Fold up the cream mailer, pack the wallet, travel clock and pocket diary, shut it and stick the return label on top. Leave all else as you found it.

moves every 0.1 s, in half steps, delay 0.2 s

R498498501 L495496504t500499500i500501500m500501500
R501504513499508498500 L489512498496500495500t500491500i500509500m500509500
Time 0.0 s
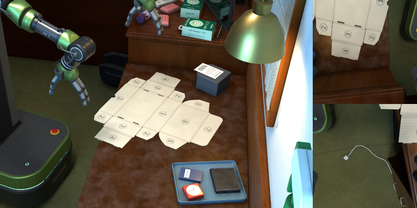C538 R427769608500600500593500464126t500425646i512574647m488574647e371681636 L496737690500600500407500536126t500575645i512426647m488426647e441649721

R504512533500518496500 L480534493489500489500t500488500i500512500m500512500
R510522554501532491500 L460566485483502483500t500489500i500511500m500511500
R515526571500544489500 L436588484476502477500t500489500i500511500m500511500
R521528582500554489500 L410594490477502473500t500489500i500511500m500511500
R522528590499560487500 L389584500478502470500t500489500i500511500m500511500
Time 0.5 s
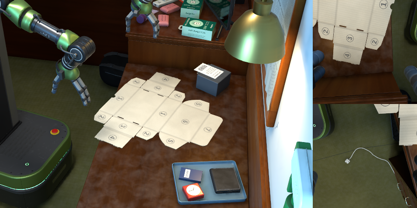C538 R429771613503600500589498455126t500425646i512574647m488574647e370682637 L493743688505600495407507536107t500563646i512439647m488439647e436657723

R525524591499566487500 L372564513482502470500t500489500i500511500m500511500
R526520591500568489500 L364544525487502473500t500489500i500511500m500511500
R529514585498572490500 L360528533490502474500t500489500i500511500m500511500
R528508584499572492500 L360518537491504476500t500494500i500505500m500505500
R530502578497574493500 L361512539489504478500t500491499i500507499m500507499
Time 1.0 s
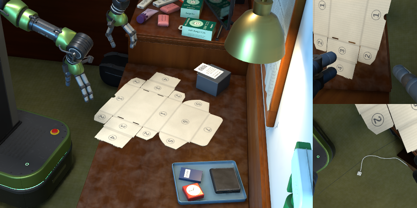C538 R434776629509599496562491422126t500425646i512574647m488574647e364685643 L471757688524596482411529535073t500545646i512456647m488456647e405682736

R528500577498574494500 L361508541490506480500t500497500i500504500m500504500
R529494575500574494500 L363504540488506481500t500491498i500508499m500508499
R528492573500574494500 L364504542486508480500t500479495i500517497m500517497
R529488570502574493500 L362502543482510481500t500501500i500501500m500501500
R529486570503574492500 L361502541478512483500i500495501m500495501
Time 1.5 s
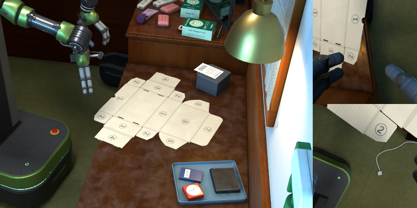C538 R440777644510599489517487402126t500425646i512574647m488574647e359687649 L445760695537590475417544536052t500534645i512466646m488466646e375691755

R531482569505574490500 L361502541474512482500
R535480568506574489500 L361504541470514484500
R536480565508572486500 L361504545466516483500i500499500m500499500
R535480562508566486500 L361502552462516485500
R532482554508558486500 L377500554465514486500
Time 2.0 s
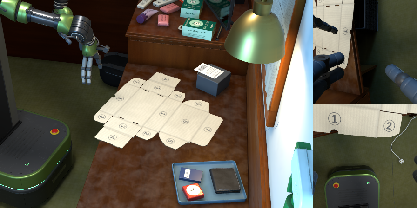C538 R446774658508599486467489406126t500425646i512574647m488574647e355689653 L418761703545579459427559534056t500537645i512464647m488464647e351687779

R526484546508548488500 L405498548468512489500
R519488533507534491500 L438498533477508492500
R512494519504520494500 L466498517
hold
hold
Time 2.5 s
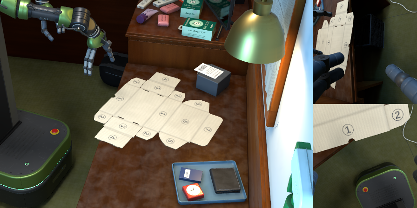C538 R452771667511599487437497422126t500425646i512574647m488574647e353689656 L399761711547566441434570526056t500537645i512464647m488464647e340674802

hold
hold
R498498501
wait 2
R497496499 L497498499
hold
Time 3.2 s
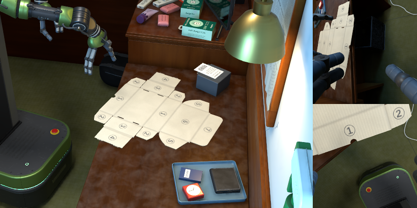C538 R453771668511599487434498425126t500425646i512574647m488574647e353689656 L397760711547564439435572525056t500537645i512464647m488464647e340673805

hold
hold
hold
B503498502
B509492506
L497500499 B519484512
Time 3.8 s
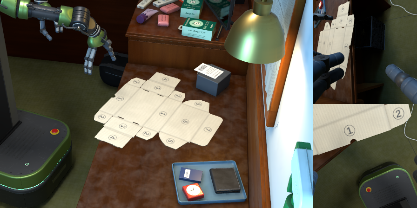C538 R453771668512599487434498425126t500425646i512574647m488574647e352689656 L397760711547564439435572525056t500537645i512464647m488464647e340673805

L500500494500500500500 B529476517
R503504490 B537470522
L505502490 B543465527
B548461530
B551459531
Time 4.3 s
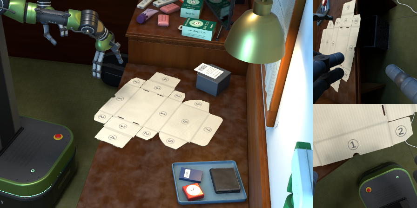C538 R463770660512598488439498421126t500425646i512574647m488574647e362689644 L405760700550563441434572521056t500537645i512464647m488464647e344673793

B552459532
B550461531
B547463529
B542466526
B536471522
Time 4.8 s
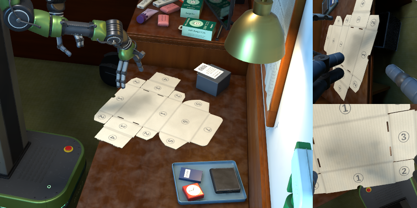C538 R487771646513599490448498414126t500425646i512574647m488574647e388689619 L425760679557564448432572513056t500537645i512464647m488464647e352672764

B527478517
B518485512
hold
hold
hold
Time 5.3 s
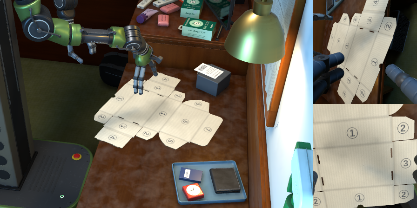C538 R502771639514599491454498411126t500425646i512574647m488574647e406689605 L437760668560564452431572509056t500537645i512464647m488464647e360672747

hold
hold
hold
hold
hold
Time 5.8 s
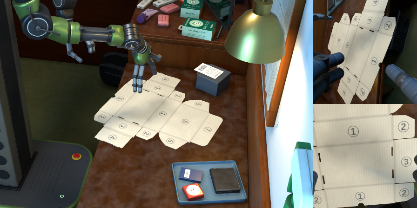C538 R501770640514598490454498411126t500425646i512574647m488574647e407689605 L436760669560563451431572509056t500537645i512464647m488464647e359672747

hold
hold
R498500500 L496502501
R500510500e500510500 L498510498e500510500
R500524498e500526500 L500524498e500526500
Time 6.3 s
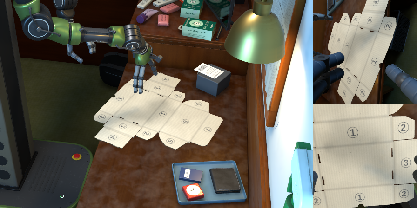C538 R501771640514599491454498411126t500425646i512574647m488574647e407689604 L437760669560564451431572509056t500537645i512464647m488464647e359672746

R498542498e500542500 L500542498e500542500
R498556498e502552500 L500556498e502554498
R498564500e502556502 L498564500e502558498
R498566500e504556501 L498566500e502560498
R500562500e502556502 L498562500e502558498
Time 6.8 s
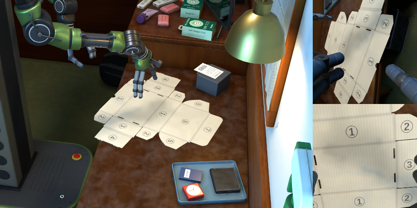C538 R501776640514599490454498411126t500425646i512574647m488574647e407694605 L437766669560564451431572509056t500537645i512464647m488464647e360678746

R500558498e500556500 L500558498e500558498
R498556498e500558500 L500556498e500558500
R498554498e498558500 L498554498e500558500
R498554498e498558500 L498556498e500558500
R498556500e500558500 L498556500e500558500
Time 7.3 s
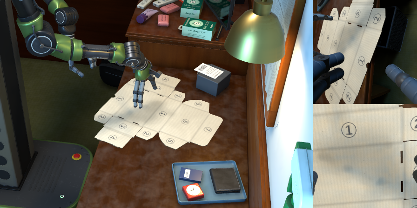C538 R501790640514599490454498411126t500425646i512574647m488574647e407705605 L437780669560564451431572509056t500537645i512464647m488464647e360689746

R498556500e500558500 L498556500e500558500
R498552500e498558500 L498552500e498556500
R500544500e496558499 L498544498e496554502
R498530498e496546499 L500530498e496542502
hold
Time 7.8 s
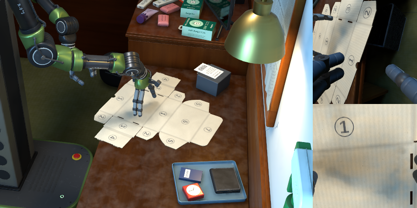C538 R501801640514599490454498411126t500425646i512574647m488574647e407716605 L437790669560564451431572509056t500537645i512464647m488464647e360700746

L498506500
hold
hold
hold
R498514500
R496526499
